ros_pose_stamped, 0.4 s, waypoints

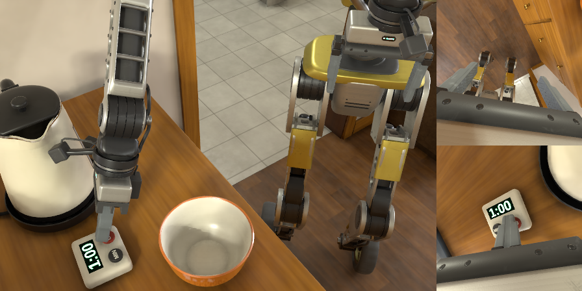R 568 -451 46, 44 -16 -88, -83 -45 -33, 0. L 337 -52 229, 0 0 -100, 0 -100 0, 110. Camera 929 -184 675, -68 -13 -72, -19 98 0
right_pose: {position: {x: 0.5676, y: -0.4511, z: 0.0460}, orientation: {x: -0.818, y: 0.523, z: -0.235, w: 0.052}}
right_gripper: {position: 0.0000}
left_pose: {position: {x: 0.3373, y: -0.0521, z: 0.2294}, orientation: {x: 1.000, y: 0.000, z: 0.000, w: 0.000}}
left_gripper: {position: 0.1100}

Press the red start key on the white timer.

right_pose: {position: {x: 0.5679, y: -0.4510, z: 0.0406}, orientation: {x: -0.818, y: 0.523, z: -0.235, w: 0.052}}
left_pose: {position: {x: 0.3374, y: -0.0521, z: 0.2292}, orientation: {x: 1.000, y: 0.000, z: 0.000, w: 0.000}}
